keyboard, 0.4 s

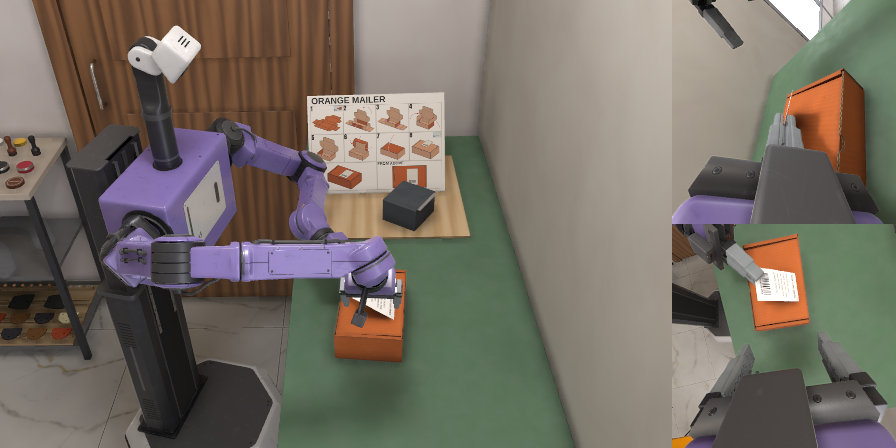R 44 961 1011, 4 89 45, 100 0 -9, 92. L 14 1061 1177, 55 27 -79, -47 88 -3, 4. Base. Camera 2000, -2 60 80, 100 3 0

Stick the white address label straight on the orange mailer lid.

L> a9 f30 w2 i1 j13 x4
